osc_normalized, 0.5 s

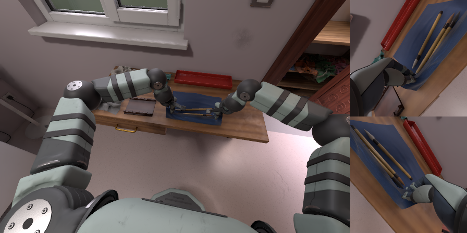R 534 -122 852, -18 -2 -98, 98 11 -19, 0, tips 13 37 105, 17 44 106, 2 41 105, -11 38 102. L 533 102 853, -18 2 -98, -98 9 18, 0, tips 13 -37 105, 19 -44 106, 4 -42 107, -10 -38 102. Base. Head 10 55. Camera 126 13 1407, 56 10 -82, 17 -98 0

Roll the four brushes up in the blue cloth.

[-0.006, 0.000, 0.003, 0.000, 0.000, 0.000, 0.99, 0.002, 0.006, -0.006, 0.000, 0.000, 0.000, 0.000, 0.000, 0.000, 0.000, 0.000, 0.000, -0.007, 0.000, 0.003, 0.000, 0.000, 0.000, 1.00, 0.000, 0.000, 0.000, 0.000, 0.000, 0.000, 0.000, 0.000, 0.000, 0.000, 0.000, 0.000, 0.183, 0.000, 0.000, 0.000, 0.000]
